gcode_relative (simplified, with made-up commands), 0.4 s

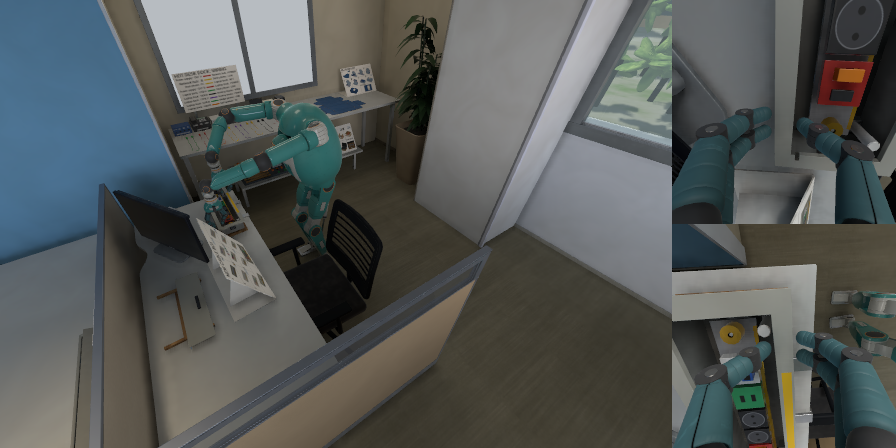R 518 -141 822, -5 -1 -100, -100 4 5, 27, tips 0 -23 145, 12 21 146, -12 21 147. L 649 157 822, 8 1 -100, -100 4 -8, 27, tips 0 23 145, 12 -22 146, -12 -22 147. Base. Camera 731 1490 1815, -40 -63 -66, -83 56 -3

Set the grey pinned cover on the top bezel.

T1 G91 G1 X-0.5 Y0.0 Z5.4 A0.0 B0.0 C0.0 S31.2
T1 M100 (index) 0.0 1.2 0.5
T1 M100 (middle) 0.0 1.1 0.0
T2 G91 G1 X0.0 Y0.6 Z6.4 A0.0 B0.0 C0.3 S30.4
T2 M100 (middle) 0.0 1.1 -0.5
